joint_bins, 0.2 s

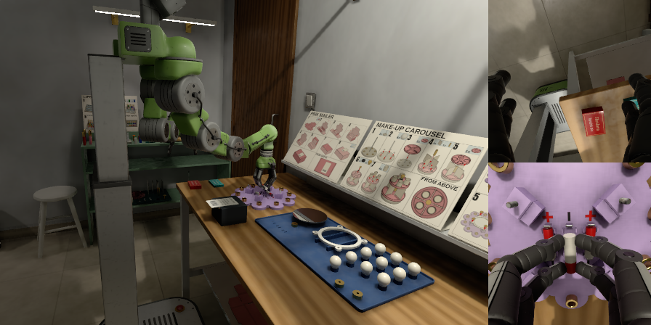R joints -32 35 20 45 137 124 -9, 559 104 65, 0 0 -100, -100 3 0, 9, tips 18 -12 146, 18 13 146, -18 14 146, -18 -11 146. L joints 63 -19 87 46 118 150 -142, 270 564 150, 0 0 -100, 95 -31 0, 126, tips 18 74 147, 18 -74 147, -18 -74 147, -18 74 147. Torso joints 697. Base. Camera -130 -1120 539, 41 88 -25, 91 -42 4

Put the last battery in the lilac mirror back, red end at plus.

128 130 125 127 130 124 132 0 128 128 128 128 128 128 128 128 128 128 128 128 128 128 128 128 128 128 128 255 128 128 128 128 128 128 128 128 128 128 128 128 128 128 128 128
